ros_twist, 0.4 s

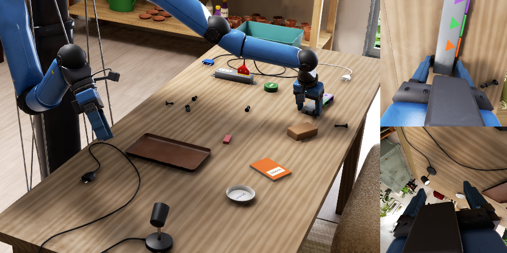R 574 -169 192, 62 6 -79, -69 52 -50, 94. L 530 681 18, -11 34 -94, 95 32 0, 62. Base. Camera 1827 -837 970, -70 53 -47, 59 80 2

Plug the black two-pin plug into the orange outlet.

right_twist: {linear: {x: 0.000, y: 0.000, z: 0.000}, angular: {x: 0.00, y: 0.00, z: 0.00}}
right_gripper: {position: 0.094}
left_twist: {linear: {x: 0.001, y: 0.001, z: -0.001}, angular: {x: 0.00, y: 0.00, z: 0.00}}
left_gripper: {position: 0.033}
cmd_vel: {linear: {x: 0.000, y: 0.000}, angular: {z: 0.000}}
